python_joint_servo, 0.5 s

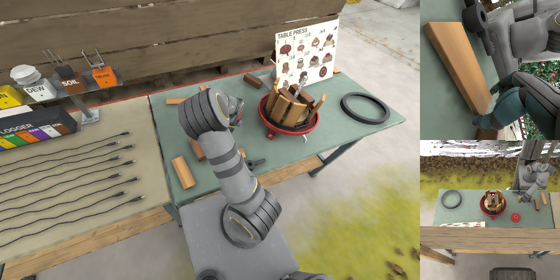R joints -28 41 -52 113 41 94 133, 330 -5 23, 10 50 -86, -98 20 0, 29, tips 13 11 105, 12 68 106, 5 37 60. Torso joints 477. Base. Camera 8 134 638, 54 -20 -82, -34 -94 0
arm.servo_j([-0.481, 0.710, -0.905, 1.980, 0.719, 1.643, 2.320])
arm.gripper.move(0.029)
arm.move_thumb(0.013, 0.011, 0.105)
arm.move_index(0.012, 0.068, 0.106)
arm.move_middle(0.005, 0.037, 0.060)
torso.move(0.477)
base.move(0.000, 0.000, 0.000)

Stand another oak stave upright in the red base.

arm.servo_j([-0.824, 0.432, -1.203, 1.889, 0.411, 1.805, 2.724])
arm.gripper.move(0.013)
arm.move_thumb(0.013, 0.019, 0.103)
arm.move_index(0.014, 0.061, 0.105)
arm.move_middle(0.005, 0.037, 0.056)
